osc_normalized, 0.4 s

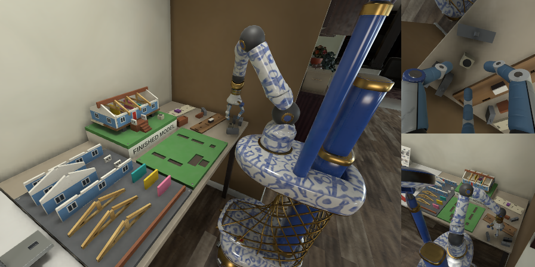R 359 -212 74, 0 0 -100, 95 31 0, 62, tips 0 -39 146, 34 20 146, -34 20 146. Base. Camera 52 821 558, 39 -77 -51, -87 -48 7

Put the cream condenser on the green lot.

[-0.001, -0.001, -0.037, 0.000, -0.001, -0.014, 0.16, 0.000, 0.013, 0.000, -0.013, -0.003, 0.001, 0.013, -0.007, 0.000, 0.000, 0.000, 0.000]
